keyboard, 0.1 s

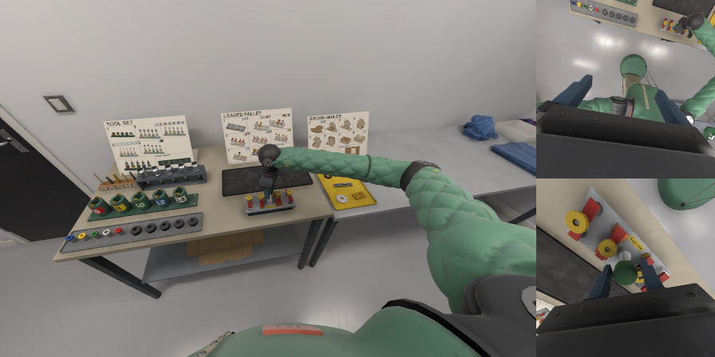R 9 628 533, 1 100 -1, -39 -1 -92, 47. L -320 -131 226, 0 100 0, 98 0 17, 110. Base. Head -10 45. Camera 739, 0 71 70, 100 0 0

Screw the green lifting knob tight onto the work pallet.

R> q12
